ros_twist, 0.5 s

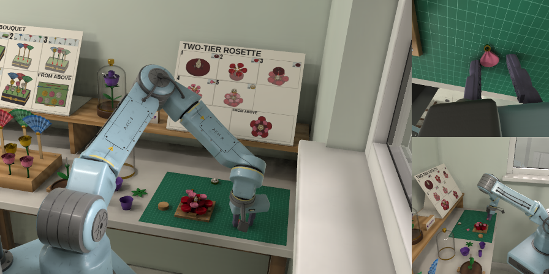R 539 -14 15, 10 19 -98, 88 -48 0, 34. Camera -261 -729 775, 61 67 -42, 75 -66 5

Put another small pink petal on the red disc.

twist: {linear: {x: 0.000, y: 0.000, z: 0.001}, angular: {x: -0.01, y: -0.02, z: 0.00}}
gripper: {position: 0.020}
